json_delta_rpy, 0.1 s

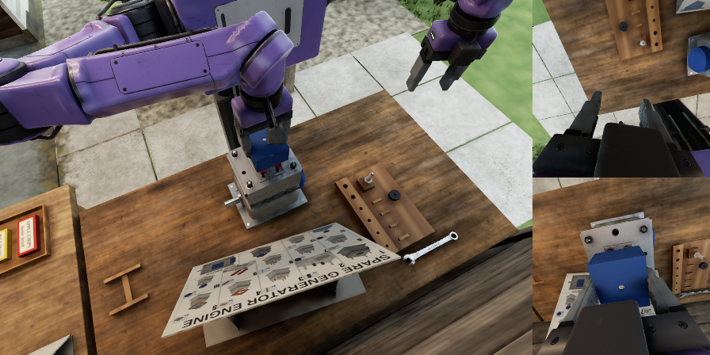R 352 -102 1098, 0 -1 -100, 0 100 -1, 72. L 390 269 1127, 0 0 -100, -42 -91 0, 60. Base. Camera 643 -215 1539, -43 16 -89, 42 91 -4

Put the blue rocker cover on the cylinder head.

{"right": {"position": {"x": 0.1, "y": 0.0, "z": -9.1}, "grip": 0.72}}
